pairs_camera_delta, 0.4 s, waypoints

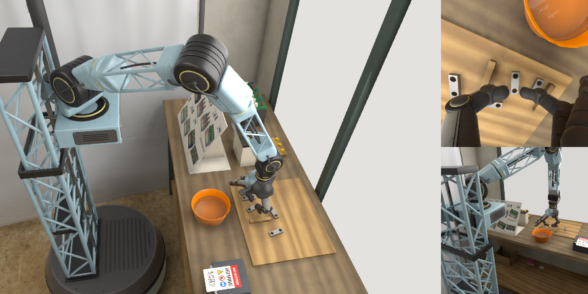R 135 228 1414, -11 69 71, -53 -65 54, 18, tips 0 -22 158, 30 124 157, 0 20 160, -30 125 157. Base. Camera 1168, 8 -73 -68

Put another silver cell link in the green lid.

position x=-2 y=+17 z=+22 rotation rx=-0.1 ry=+0.4 rz=+0.2 grip=-1 thumb thumb_x=+0 thumb_y=+0 thumb_z=+0 index index_x=+0 index_y=+0 index_z=+1 middle middle_x=+0 middle_y=-1 middle_z=+0 ring ring_x=+0 ring_y=-1 ring_z=+0 | base forward=+0 left=+0 turn_left=+0.0
